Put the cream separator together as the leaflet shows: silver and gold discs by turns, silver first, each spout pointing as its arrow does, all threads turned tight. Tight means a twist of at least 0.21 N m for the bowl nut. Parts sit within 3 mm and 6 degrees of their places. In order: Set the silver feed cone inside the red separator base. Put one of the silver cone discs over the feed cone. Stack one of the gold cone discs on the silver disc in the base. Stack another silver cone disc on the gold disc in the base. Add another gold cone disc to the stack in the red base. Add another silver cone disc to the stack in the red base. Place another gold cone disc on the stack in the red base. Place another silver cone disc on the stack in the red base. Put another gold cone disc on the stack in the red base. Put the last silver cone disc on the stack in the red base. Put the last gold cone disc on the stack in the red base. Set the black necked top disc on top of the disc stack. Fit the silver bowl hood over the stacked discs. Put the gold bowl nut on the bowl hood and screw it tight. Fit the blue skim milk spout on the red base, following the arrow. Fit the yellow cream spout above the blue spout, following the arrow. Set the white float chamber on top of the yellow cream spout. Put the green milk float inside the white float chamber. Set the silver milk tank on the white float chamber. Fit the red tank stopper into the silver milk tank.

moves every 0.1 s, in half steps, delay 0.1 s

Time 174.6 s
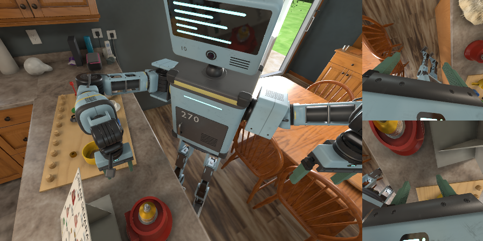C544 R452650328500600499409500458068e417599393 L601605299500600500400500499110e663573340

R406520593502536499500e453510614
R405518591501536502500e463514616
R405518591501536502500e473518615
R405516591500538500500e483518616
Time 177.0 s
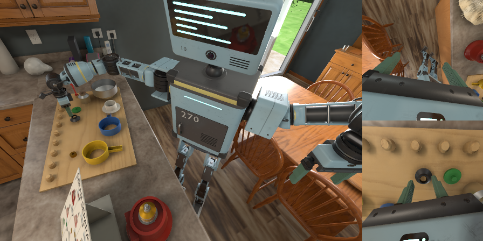C544 R346680439500600500441500581046e413614473 L601605299500600500400500499110e663572340

R499504498
hold
hold
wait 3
R501500497
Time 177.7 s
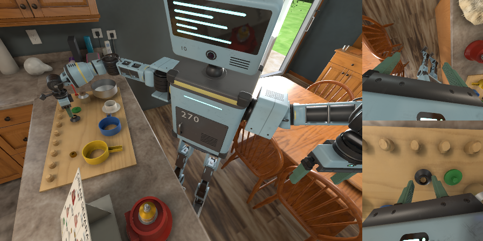C544 R346681439500600500441500580046e413614473 L601605299500600500400500499110e663572340

hold
hold
hold
R507512505
R514524509
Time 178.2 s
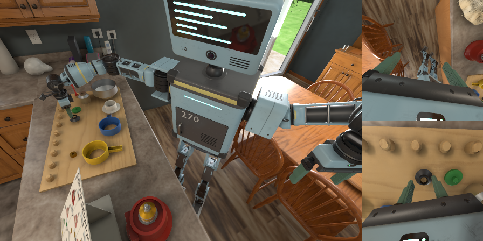C544 R346681439500600500441500580046e413614473 L601605299500600500400500499110e663572340

R512528510
R507528505
R504526503
R500520500
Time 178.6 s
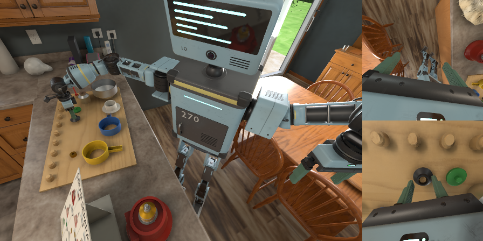C544 R348686440500600500441500580046e414614475 L601605299500600500400500499110e663572340

R500512500
hold
hold
hold
